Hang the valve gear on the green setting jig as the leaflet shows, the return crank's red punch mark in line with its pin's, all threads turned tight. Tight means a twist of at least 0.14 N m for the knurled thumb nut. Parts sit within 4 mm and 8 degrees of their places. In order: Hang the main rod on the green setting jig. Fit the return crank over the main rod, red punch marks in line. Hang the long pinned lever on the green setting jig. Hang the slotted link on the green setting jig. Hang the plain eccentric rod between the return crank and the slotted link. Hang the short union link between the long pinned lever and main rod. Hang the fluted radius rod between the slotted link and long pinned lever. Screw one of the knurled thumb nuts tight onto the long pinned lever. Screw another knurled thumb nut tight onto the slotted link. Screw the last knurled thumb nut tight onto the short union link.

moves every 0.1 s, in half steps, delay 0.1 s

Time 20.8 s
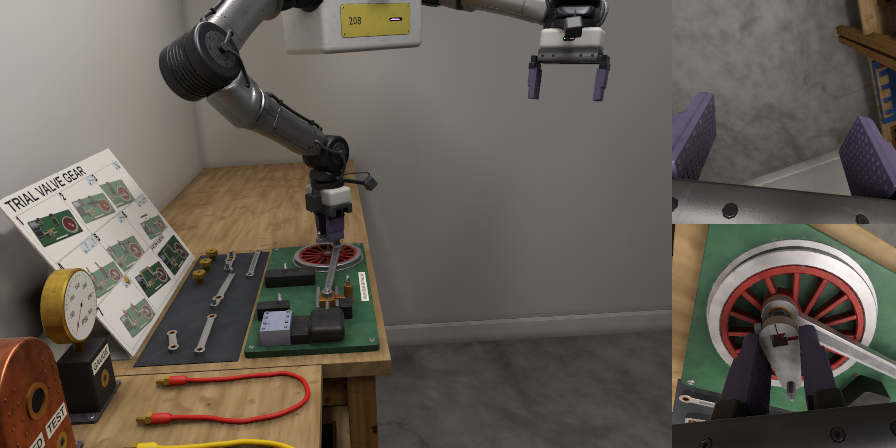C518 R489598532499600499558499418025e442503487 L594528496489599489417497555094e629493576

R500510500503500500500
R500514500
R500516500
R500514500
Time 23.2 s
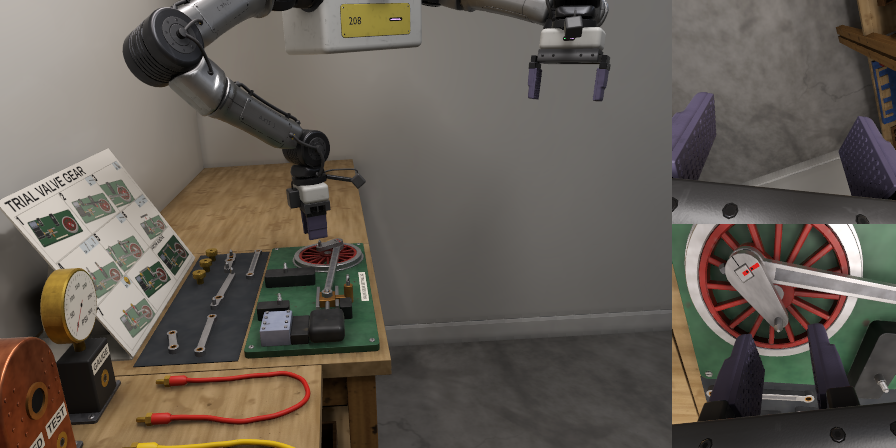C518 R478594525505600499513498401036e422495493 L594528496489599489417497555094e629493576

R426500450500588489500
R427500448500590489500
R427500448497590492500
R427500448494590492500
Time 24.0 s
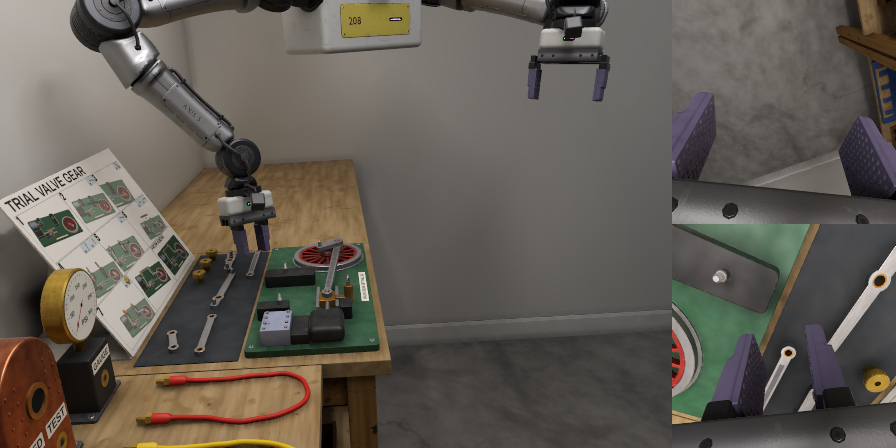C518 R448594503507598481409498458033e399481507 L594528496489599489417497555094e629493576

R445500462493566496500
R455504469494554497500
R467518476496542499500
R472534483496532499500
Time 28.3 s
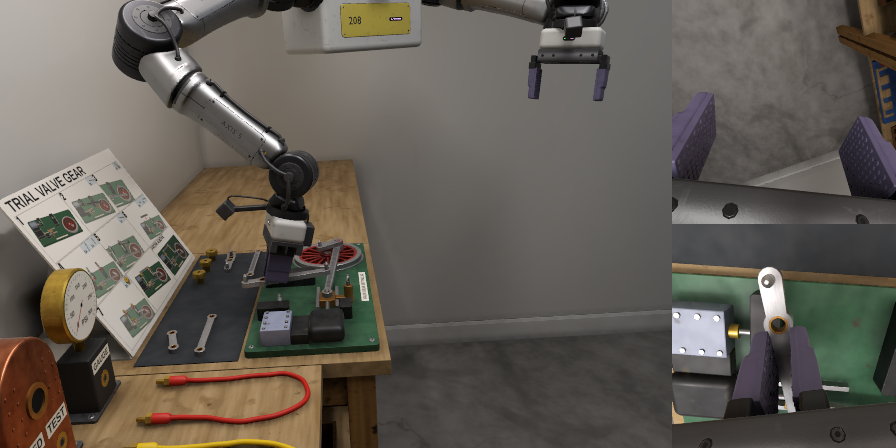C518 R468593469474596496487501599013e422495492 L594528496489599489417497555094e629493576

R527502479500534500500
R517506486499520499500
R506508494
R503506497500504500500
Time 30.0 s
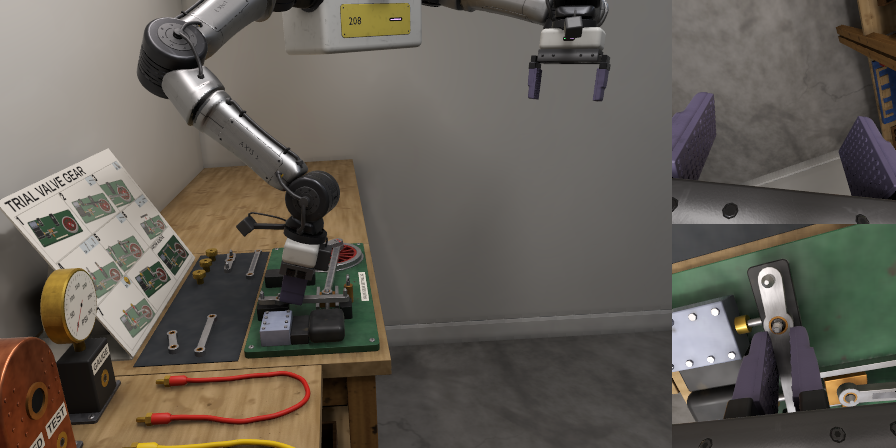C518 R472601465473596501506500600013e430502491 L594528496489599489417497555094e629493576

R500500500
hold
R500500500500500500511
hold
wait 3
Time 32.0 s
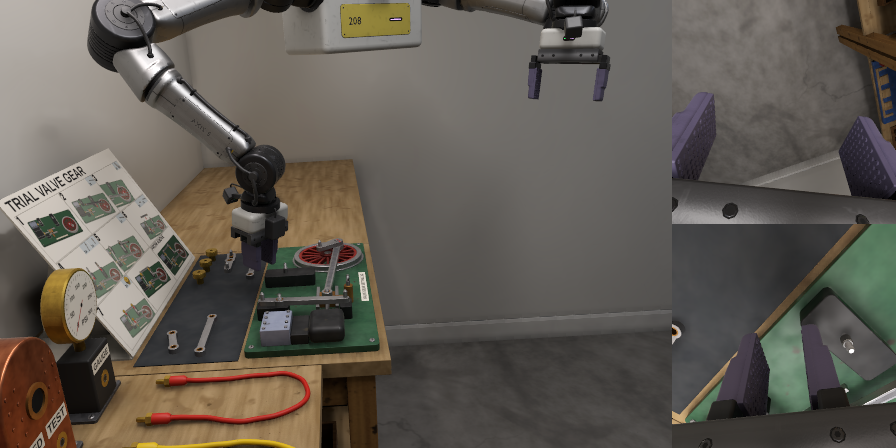C518 R452594499490599509572501570028e403487504 L594528496489599489417497555094e629493576

R436500608489570494500
R436500605489568494500
R446500592490562493500
R455504577491552494500
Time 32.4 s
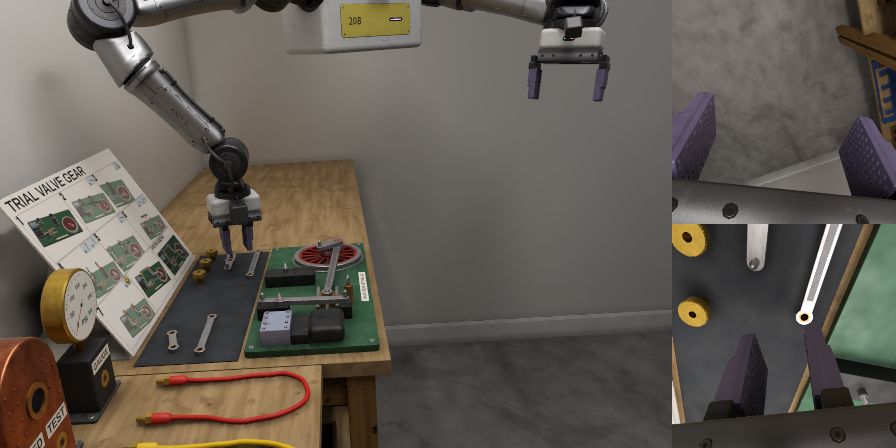C518 R439594519498600503596501529031e396480511 L594528496489599489417497555094e629493576

R464520560494542497500
R472536545496530499503
R485542524496518499500
R494536509
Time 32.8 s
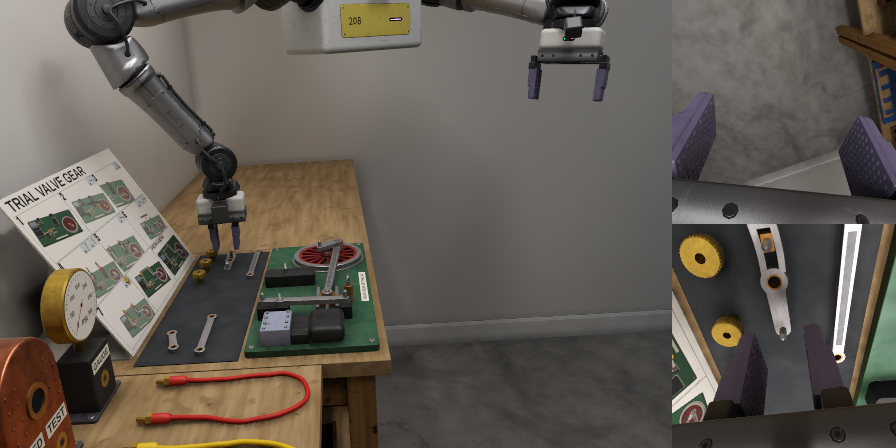C518 R433600529500600500600500507031e395484512 L594528496489599489417497555094e629493576

R499522499
R501510499
hold
hold
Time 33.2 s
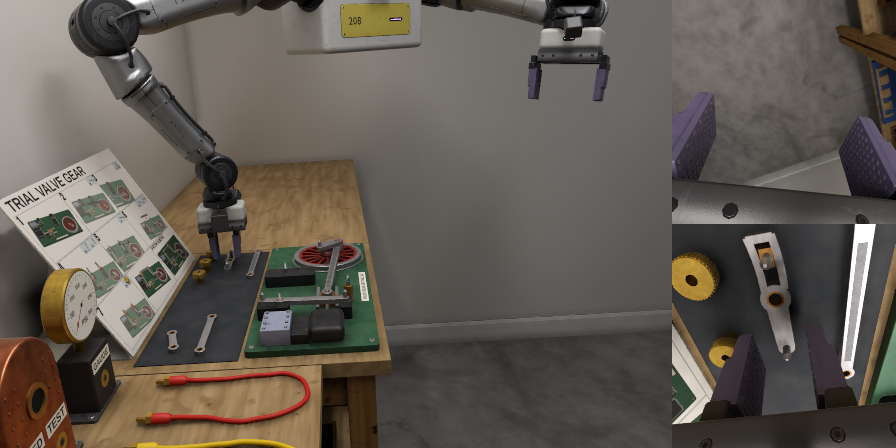C518 R433603529500600499600500507034e396486513 L594528496489599489417497555094e629493576

R499500499
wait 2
R500500500
R500502500
R500516500501502501500e510514493
R500530500
R503534500
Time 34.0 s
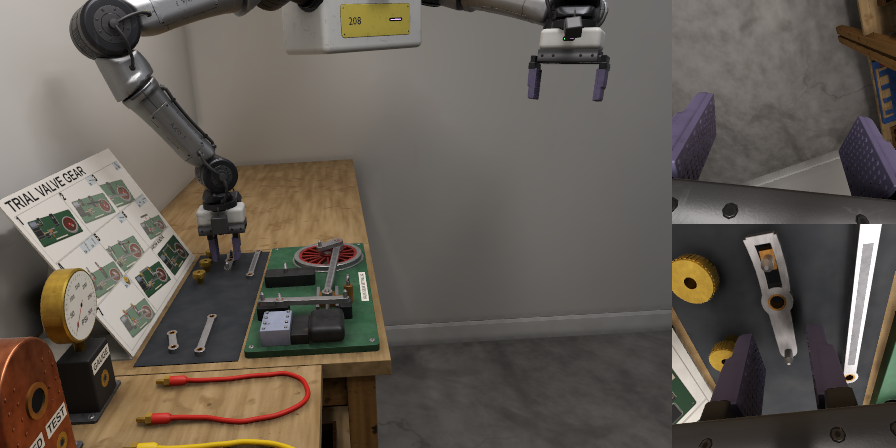C518 R433606529500600500600500506034e397489512 L594528496489599489417497555094e629493576

R500528503
R499518501
hold
hold
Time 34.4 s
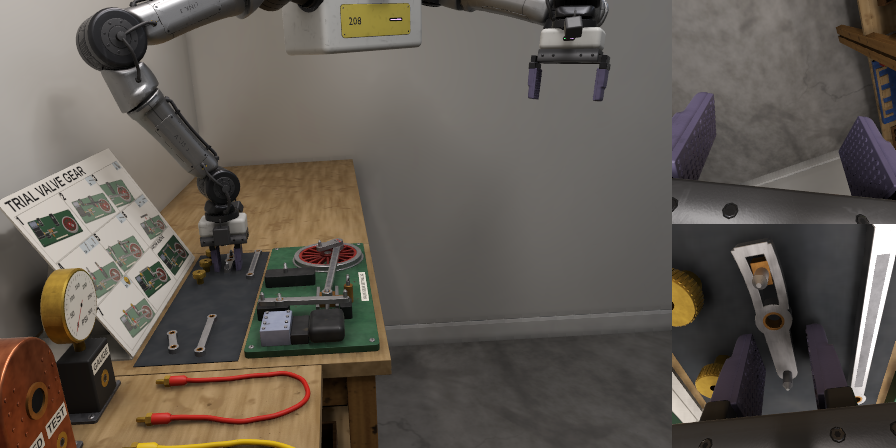C518 R433610529500600500600500506034e399492512 L594528496489599489417497555094e629493576

R500498500500500500466
hold
R500500500
hold
hold
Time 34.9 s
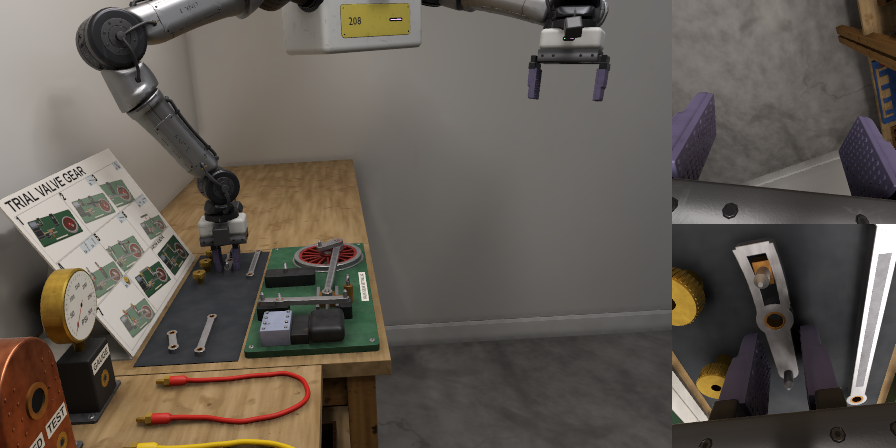C518 R433610529500600500600500506017e399492512 L594528496489599489417497555094e629493576

hold
hold
hold
R500480500
R504456499500498500500
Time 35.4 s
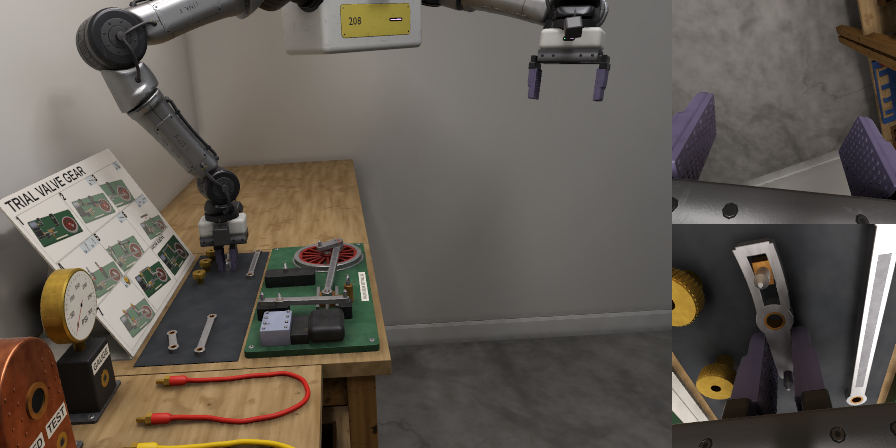C518 R433610529500600500600500506015e398491512 L594528496489599489417497555094e629493576

R508432491500488500500
R520426486501478499500
R527442481501470499500
R534466477500464500500
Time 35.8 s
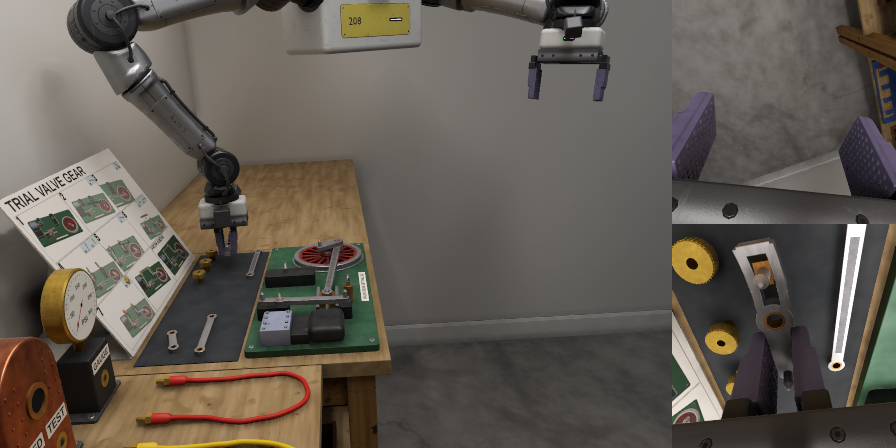C518 R436597527500600500599500516015e395481512 L594528496489599489417497555094e629493576

R542486471500454500500
R551494463500444500500
R563498456500430500500
R573500449499418499500
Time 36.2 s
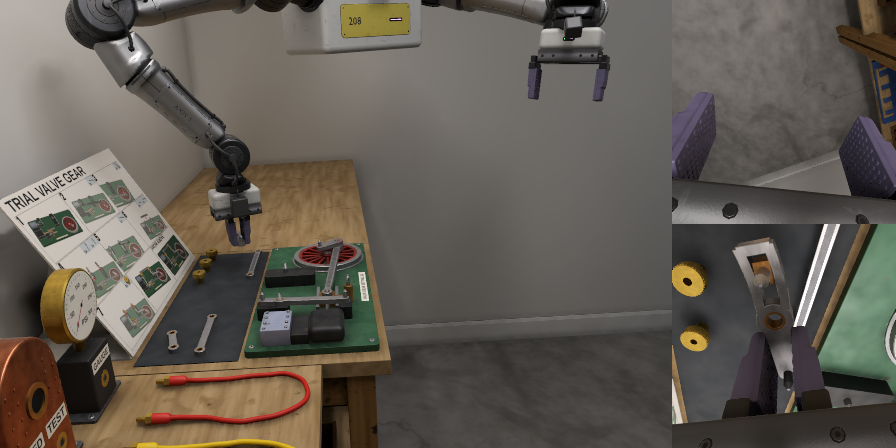C518 R445594521500600500587500549015e398483509 L594528496489599489417497555094e629493576

R580500444499410499500
R579500443500410500500e542530466
R576500446500414500500
R572498447500418500500
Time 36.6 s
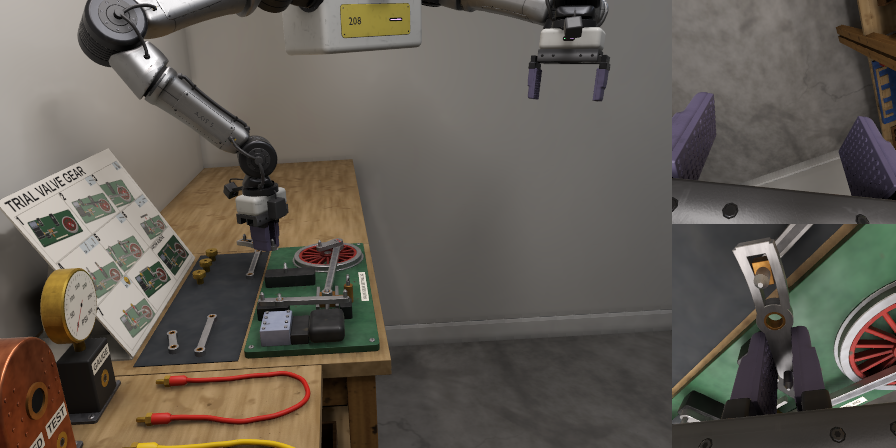C518 R461594510500600500542500591015e406490503 L594528496489599489417497555094e629493576

R558500459500432500500
R546500467500446500500
R532504479500462500500
R518506487500478500500
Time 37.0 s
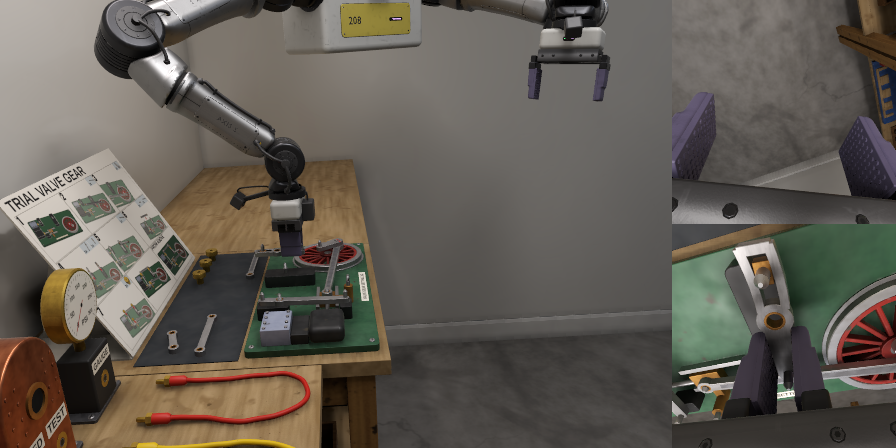C518 R473594502500600500499500600015e412494499 L594528496489599489417497555094e629493576

R508506494500490500500
R501504499
hold
hold
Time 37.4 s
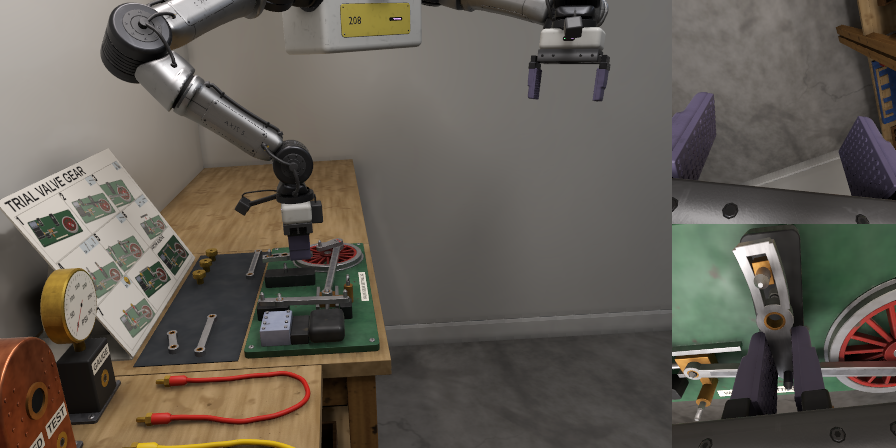C518 R474595501500600500492500600015e414494498 L594528496489599489417497555094e629493576

R500500500
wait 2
R500506497
R500510497497498500500
R500514497
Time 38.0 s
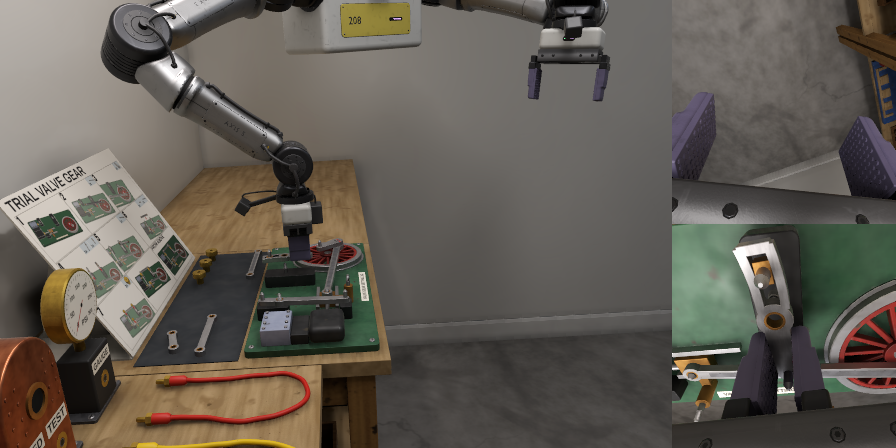C518 R474596501500600500492500600015e414495498 L594528496489599489417497555094e629493576

R500516500
R500518500
R500518500
R500516500
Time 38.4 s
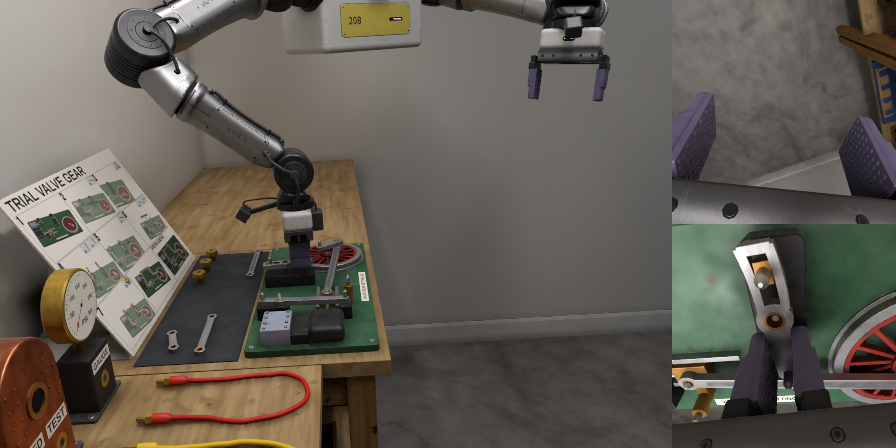C518 R474600501500600499491501600015e415497498 L594528496489599489417497555094e629493576

R500514500
R500508500
hold
hold
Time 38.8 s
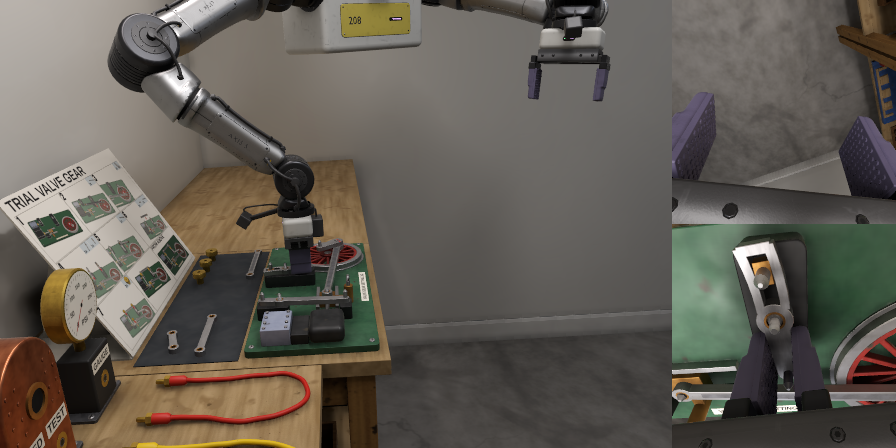C518 R474602501500600499491501600015e416499498 L594528496489599489417497555094e629493576

R500502500500500500511
hold
hold
hold
hold
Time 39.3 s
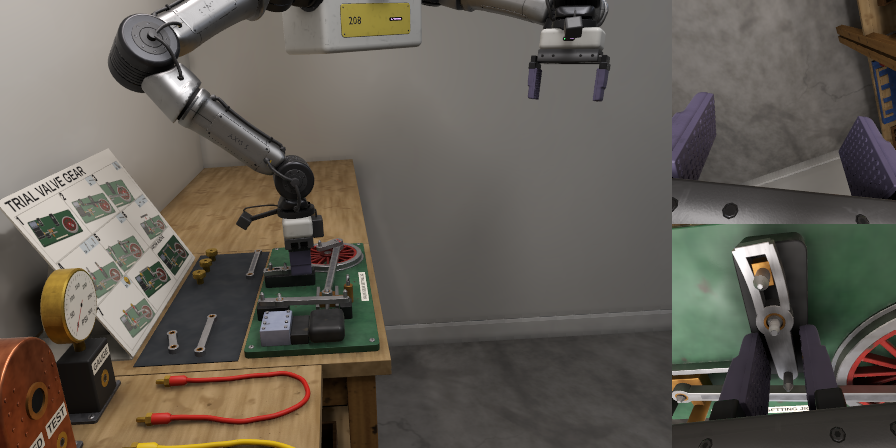C518 R474602501500600499491501600026e416499498 L594528496489599489417497555094e629493576

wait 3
R499478499
R496456496500496500500
R486448483499486504500
R474456469499472507500
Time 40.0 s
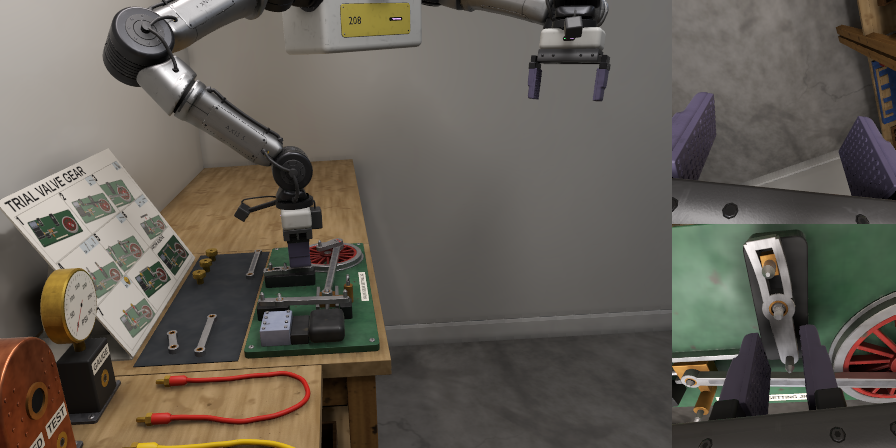C518 R473595499499600499487501599026e413494498 L594528496489599489417497555094e629493576

R460474452496456510500
R444490437494440511500
R432500421493426516500
R424500409490416516503
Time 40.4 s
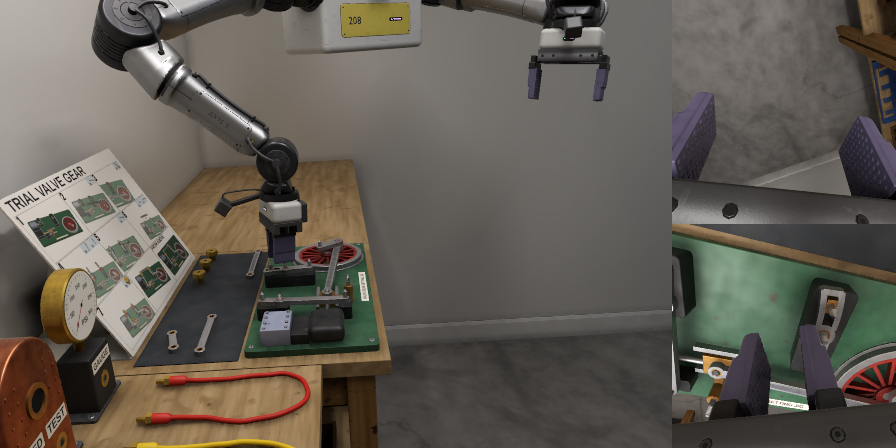C518 R463592487493600494449502586026e410488499 L594528496489599489417497555094e629493576

R420500404487410516500
R423498404483410514500
R430498411482416510500
R439498420484426507500
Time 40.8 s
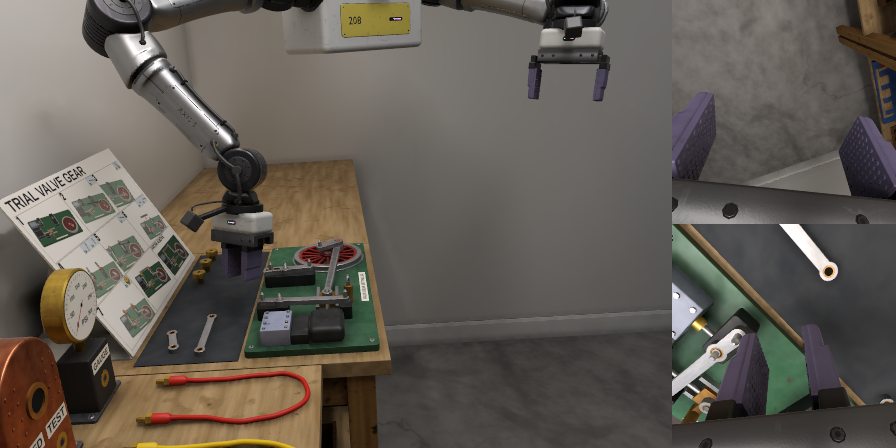C518 R447592467492597478409502540029e406483501 L594528496489599489417497555094e629493576

R449500435486440506500e492482503
R459506448487450504500
R470524459492462503500
R477542472494472503500
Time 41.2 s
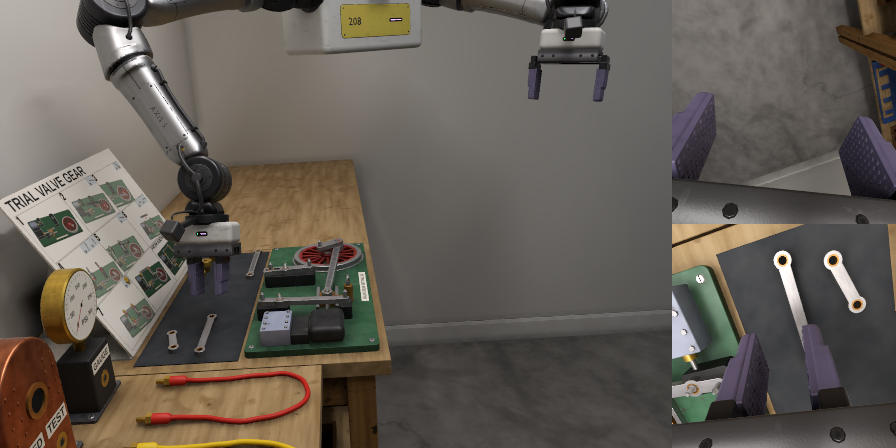C518 R438594456499595468400500505029e405482501 L594528496489599489417497555094e629493576

R489548483496484501500
R494538494
R499524499500498500500
hold
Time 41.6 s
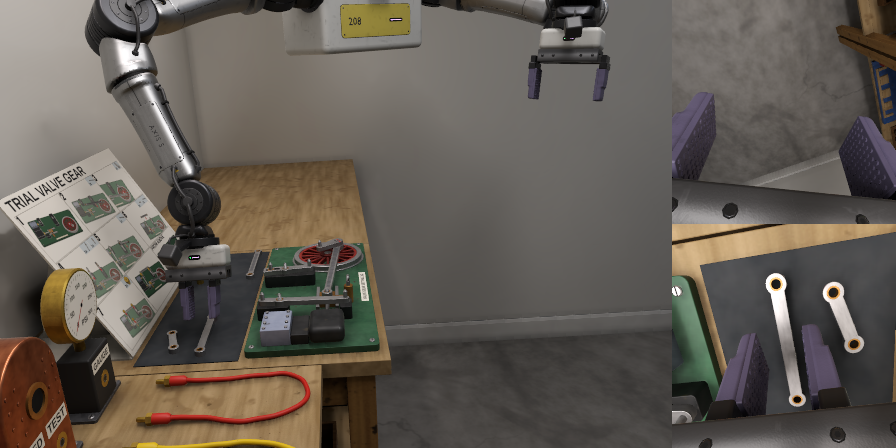C518 R437602454501594467400500497029e409487499 L594528496489599489417497555094e629493576

R501502499
hold
hold
R500516497
R501530496500502500500
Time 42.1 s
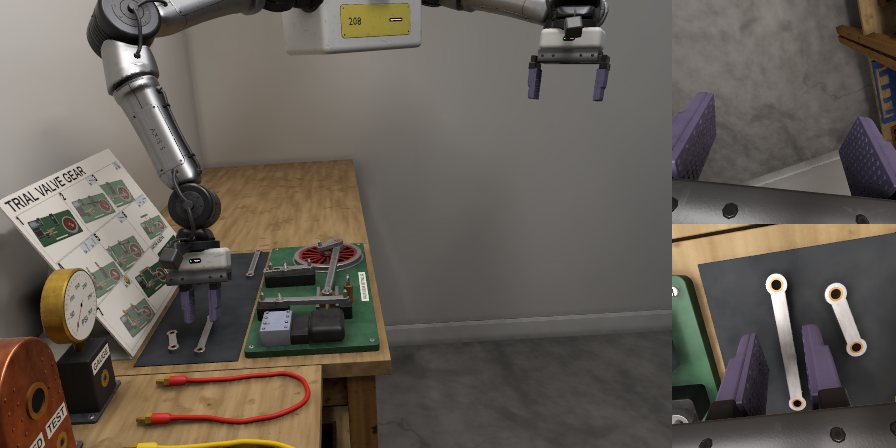C518 R437603453501594467400500497029e410488499 L594528496489599489417497555094e629493576

R501536496
R500528500
R499516501
hold
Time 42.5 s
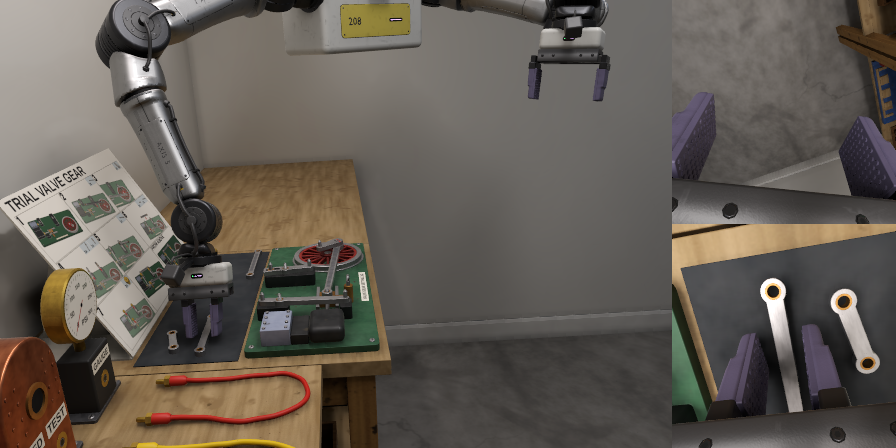C518 R437609453501594467400500498029e413493498 L594528496489599489417497555094e629493576

hold
R499500499499500501471
hold
hold
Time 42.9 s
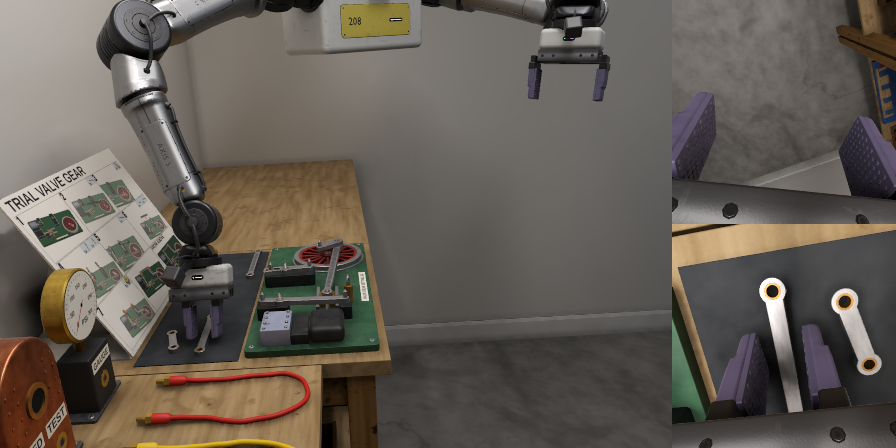C518 R437609453500594466400499497029e413493498 L594528496489599489417497555094e629493576

hold
hold
hold
hold
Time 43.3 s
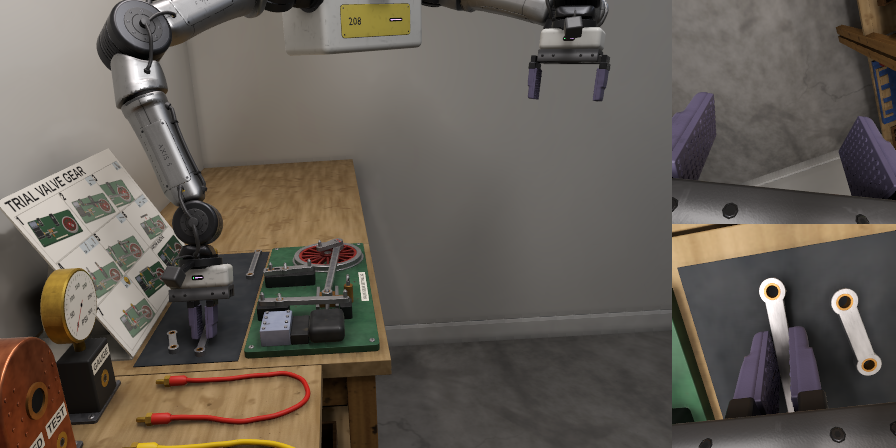C518 R437609453500594466400499497012e413493498 L594528496489599489417497555094e629493576

hold
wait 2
R501478501
R504454504
R514428520499502499500
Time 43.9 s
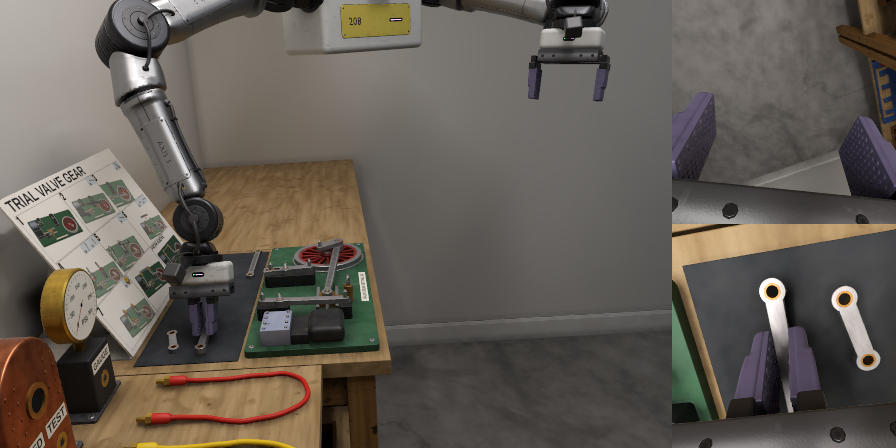C518 R437605453500594466400499498011e411490498 L594528496489599489417497555094e629493576

R531418542501504499500
R553438569501508499500
R570466589500510500500
R580490604500510500500
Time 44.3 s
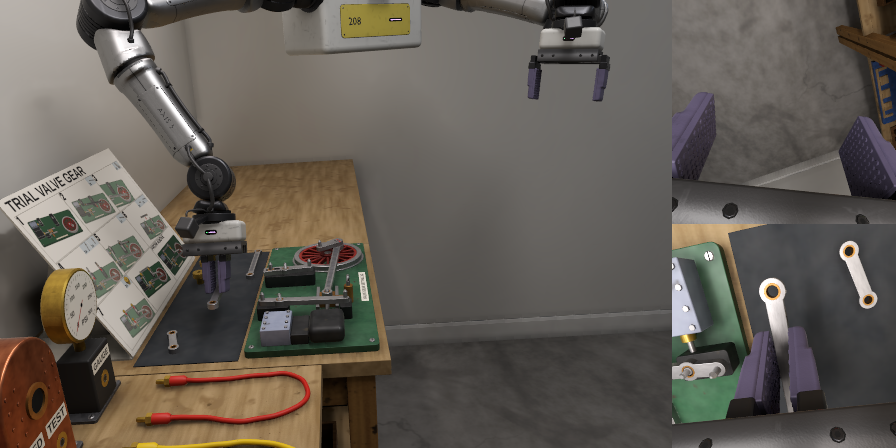C518 R446592466499594466400500503011e404482502 L594528496489599489417497555094e629493576

R580498607500510500500
R580500604500510500500
R580502604500510500500
R580502604501510501500e545550480
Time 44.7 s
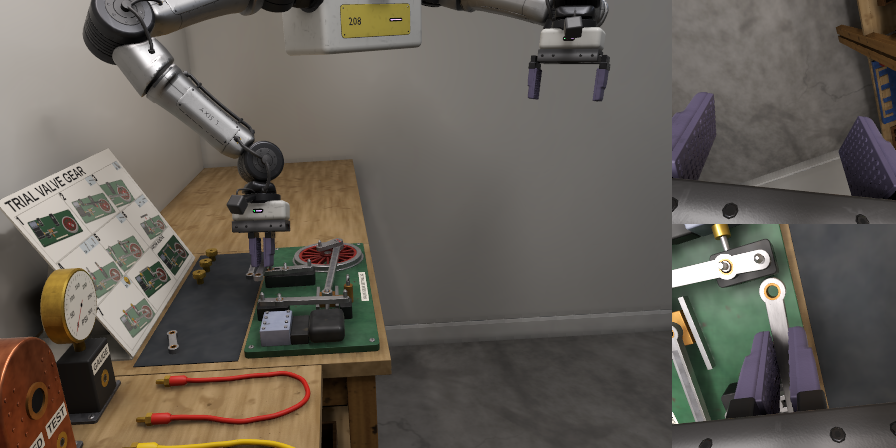C518 R463592488496594466400499510011e408489500 L594528496489599489417497555094e629493576

R577500601501510501500e552554478
R571500593500510500500
R557502579500508500500
R540504553501506499500
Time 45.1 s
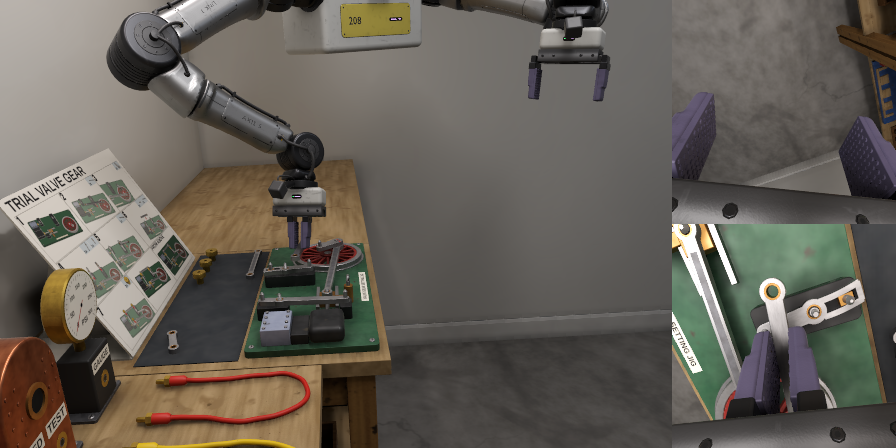C518 R477592507493594466401499517011e419501497 L594528496489599489417497555094e629493576

R524506532
R510506513
R503506506
hold
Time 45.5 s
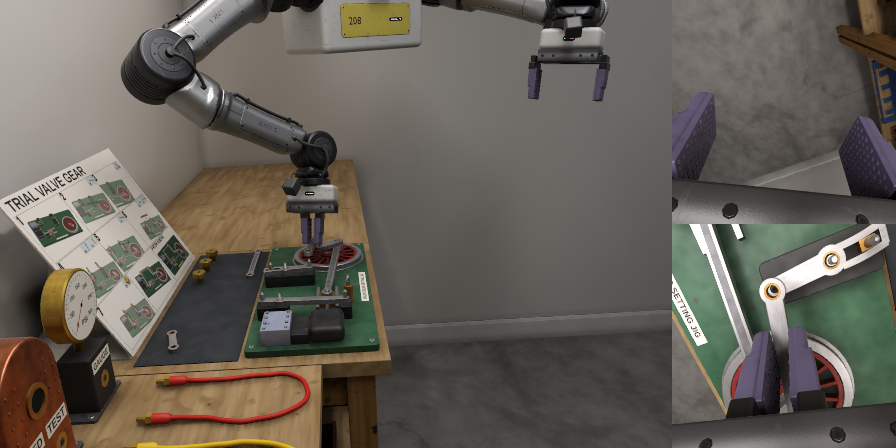C518 R480593511493594467402500518011e422505497 L594528496489599489417497555094e629493576

hold
hold
R500506500
R500512500
R500516500
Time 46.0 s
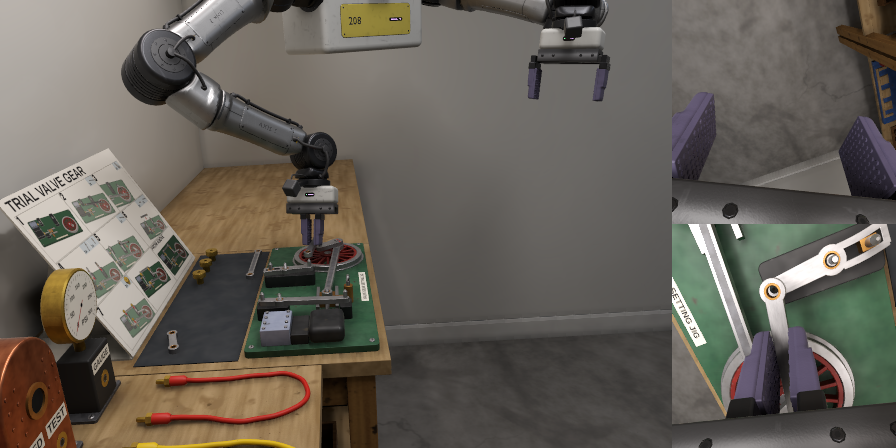C518 R480594511493594467402499518011e422505497 L594528496489599489417497555094e629493576

R499518499
R501518499
R501514501
R500508500
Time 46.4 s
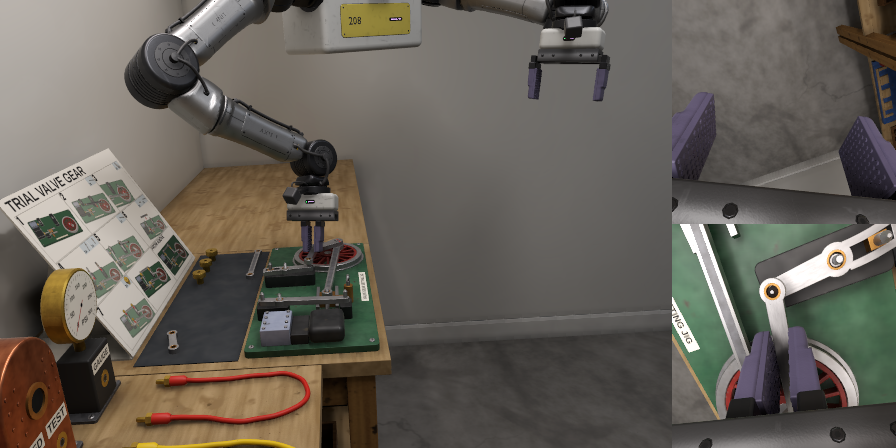C518 R480598511493594467402499518011e423507498 L594528496489599489417497555094e629493576

hold
hold
R500500500501502501511
hold
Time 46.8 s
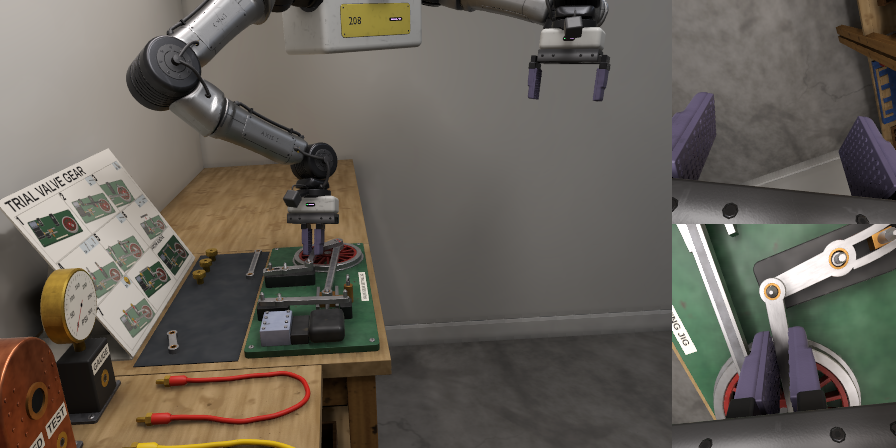C518 R480598511493594467402499518011e423507498 L594528496489599489417497555094e629493576

R500502500500500500500
hold
R500500500
hold
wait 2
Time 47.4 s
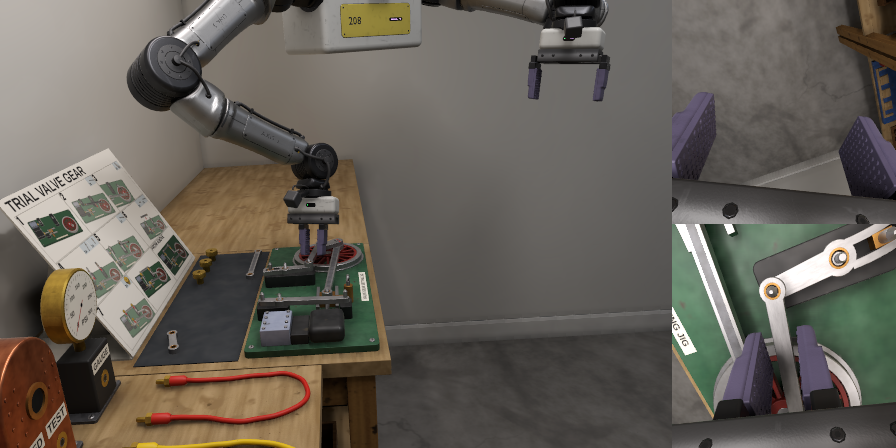C518 R480599511493594467402499518022e424507498 L594528496489599489417497555094e629493576

R499480499
R491462492500498500500
R466464463500492500500
R440478435500486500503
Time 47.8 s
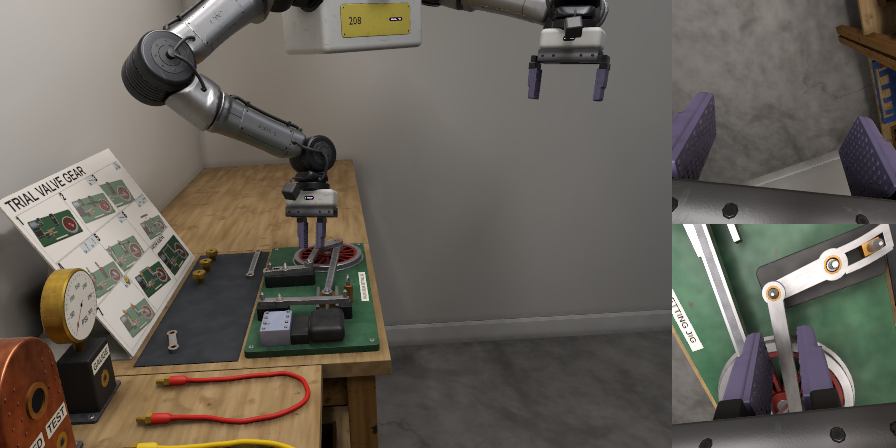C518 R478593508494594467401499516022e419502498 L594528496489599489417497555094e629493576

R420490416499480501500
R416496409500478500500
R414500407499478499500
R414498407499480499503
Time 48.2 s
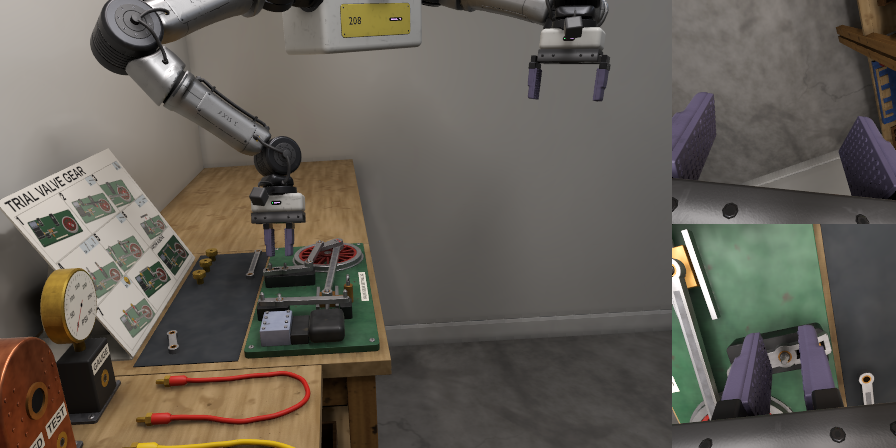C518 R461592490499594466400499501025e407488501 L594528496489599489417497555094e629493576

R413500409500478500500
R414500407500478500500
R414500410499480499500
R416498409499480499500
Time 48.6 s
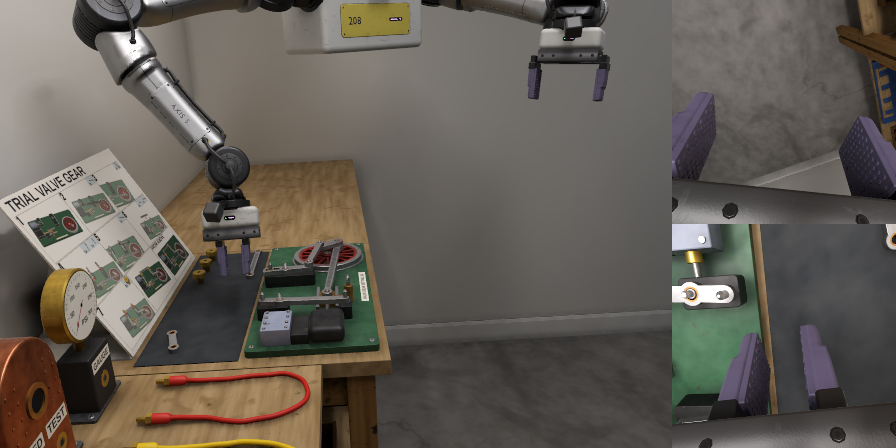C518 R444592471504594466401500486027e401480505 L594528496489599489417497555094e629493576

R414500410499478501500
R420504413499478501503
R436526431500484500500e522510480
R456544451499488499500e538526467
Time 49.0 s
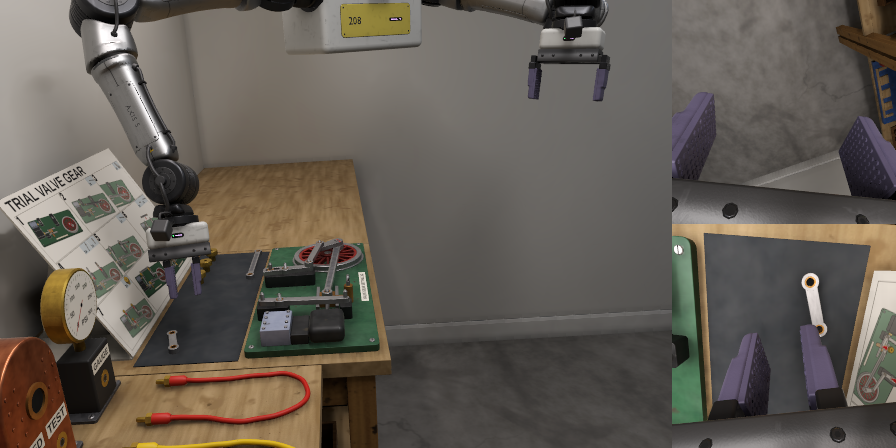C518 R427594454509594467404499473030e402480504 L594528496489599489417497555094e629493576

R480546475e535530473
R491536492
R497522500
R500512500
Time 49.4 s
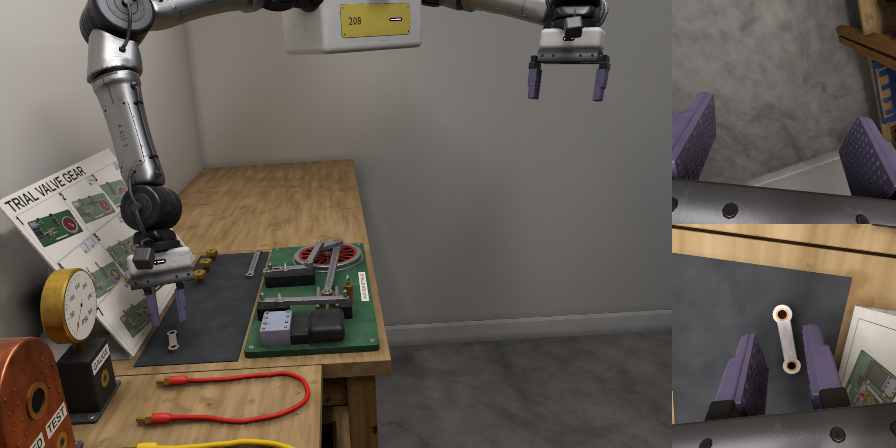C518 R424601451510594466405500470030e407485500 L594528496489599489417497555094e629493576

hold
hold
hold
R501516496
R503530494
